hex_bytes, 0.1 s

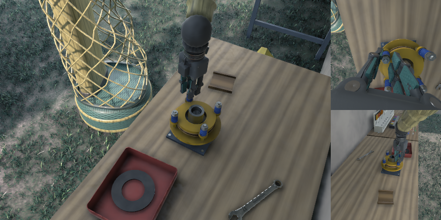R 84 665 643, 0 100 0, 62 0 -78, 25. Camera 815, 0 77 64, 100 0 0

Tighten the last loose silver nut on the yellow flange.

8048017FC8078096D4FFF
